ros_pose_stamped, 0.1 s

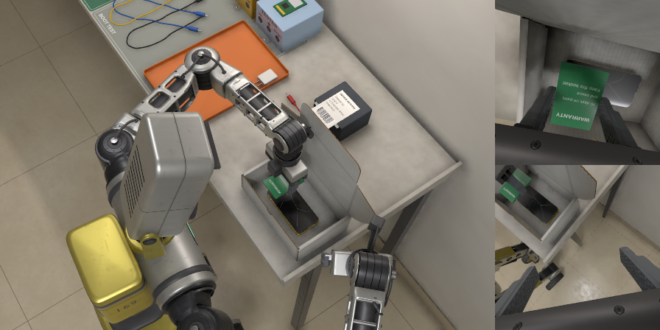R 388 -226 249, 22 36 -91, 84 -54 0, 110. L 398 71 93, -1 0 -100, 10 -100 0, 58. Base. Camera -2 -502 1450, 22 42 -88, 88 -47 0
right_pose: {position: {x: 0.3876, y: -0.2264, z: 0.2490}, orientation: {x: -0.856, y: -0.470, z: -0.189, w: 0.106}}
right_gripper: {position: 0.1100}
left_pose: {position: {x: 0.3981, y: 0.0706, z: 0.0929}, orientation: {x: -0.999, y: -0.049, z: 0.003, w: 0.000}}
left_gripper: {position: 0.0575}
base: {forward: 0.0000, left: 0.0000, turn_left: 0.000}

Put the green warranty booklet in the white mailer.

right_pose: {position: {x: 0.3879, y: -0.2262, z: 0.2489}, orientation: {x: -0.856, y: -0.470, z: -0.189, w: 0.106}}
left_pose: {position: {x: 0.3981, y: 0.0705, z: 0.0529}, orientation: {x: -0.999, y: -0.049, z: -0.001, w: 0.000}}
left_gripper: {position: 0.0547}
base: {forward: 0.0000, left: 0.0001, turn_left: 0.000}
